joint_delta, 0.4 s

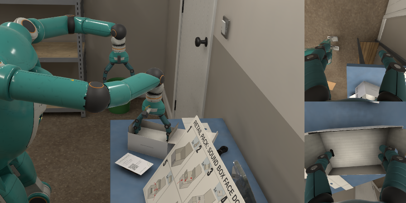R joints 89 30 -72 65 -97 84 82, 565 -61 71, 2 0 -100, -88 48 -2, 116, tips 0 -67 146, 12 65 147, -12 66 147. L joints 57 75 -41 108 85 -94 -135, 436 331 123, 0 -1 -100, 100 2 0, 118, tips 0 68 146, 12 -67 147, -12 -67 147. Torso joints 470. Base. Camera 419 -1280 834, 10 88 -46, 100 -9 4

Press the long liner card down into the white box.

R493494496492497492496501t500499499i500501500m500500500 L499498499498499501499501t500500500i500500500m500500500 B500500500
